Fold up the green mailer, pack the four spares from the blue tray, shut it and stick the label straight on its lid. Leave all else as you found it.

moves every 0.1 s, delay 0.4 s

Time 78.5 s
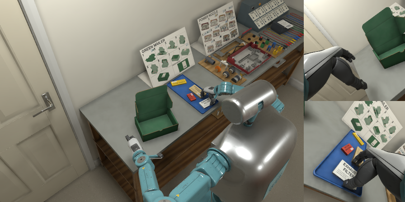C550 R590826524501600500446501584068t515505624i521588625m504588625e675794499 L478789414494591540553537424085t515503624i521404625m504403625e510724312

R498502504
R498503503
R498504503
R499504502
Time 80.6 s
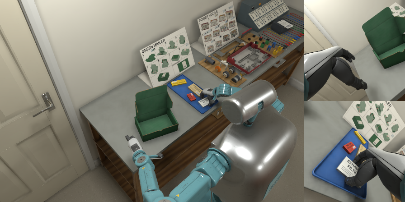C550 R590829525500600500446500584051t516514624i521580625m504580625e675796498 L478789414494591540553537424085t515503624i521404625m504403625e510724312

R495473494500498500500
R489475485500495500500
R479477472500490500500
R470477460500486500500
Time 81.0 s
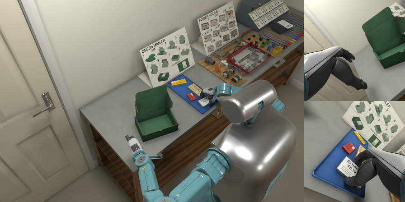C550 R590825525500600500446500584051t516514624i521580625m504580625e674795500 L478789414494591540553537424085t515503624i521404625m504403625e510724312

R463479452500484500500
R459482449500484500500
R457485448499485500500e441506499
R455487449499486500500
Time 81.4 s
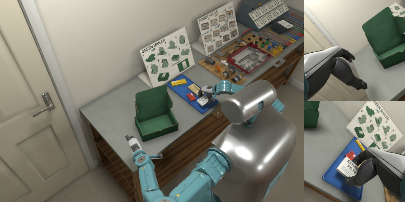C550 R581815514500600500435500576051t516514624i521580625m504580625e664796502 L478789414493591540553537424085t515503624i521404625m504403625e510724312

R453489451500489500500
R451492454
R448495457500507500500e433494478
R446497461499518501500e433475485
